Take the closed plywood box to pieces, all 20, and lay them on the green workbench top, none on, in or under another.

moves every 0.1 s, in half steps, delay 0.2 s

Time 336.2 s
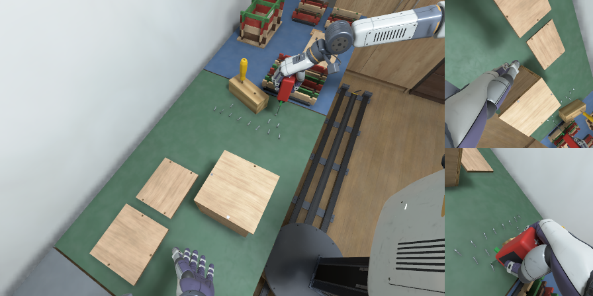C562 R554648389499600500400499509035t522523624i520575626m504571625r487566622l473568610e656577374 L486627261534526590539409512031t556397574i527355595m504346602r482355597l460377585e503603142

R482450470
hold
hold
hold
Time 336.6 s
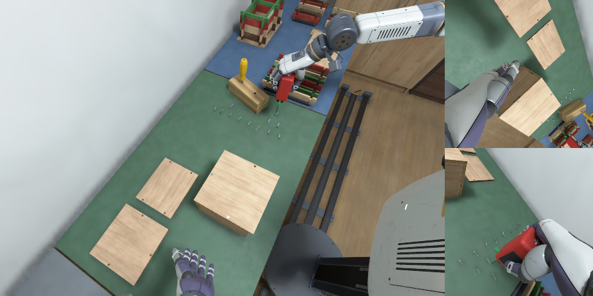C562 R550640383499600500400499509035t522523624i520575626m504571625r487566622l473568610e655577374 L486627261534526590539409512031t556397574i527355595m504346602r482355597l460377585e503603142

R513502521
R524508540
R538514565
R543520571
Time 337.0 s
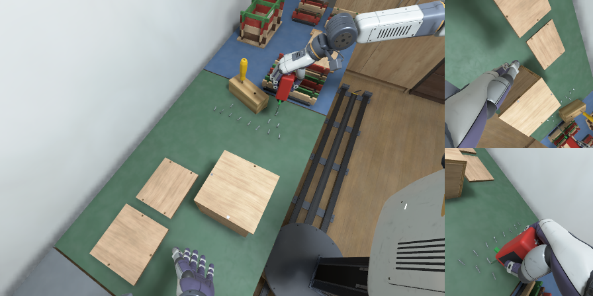C562 R552641387499600500400499509035t522523624i520575626m504571625r487566622l473568610e656576373 L486627261534526590539409512031t556397574i527355595m504346602r482355597l460377585e503603142

R535526559
R520532533
R506530510
R500520503
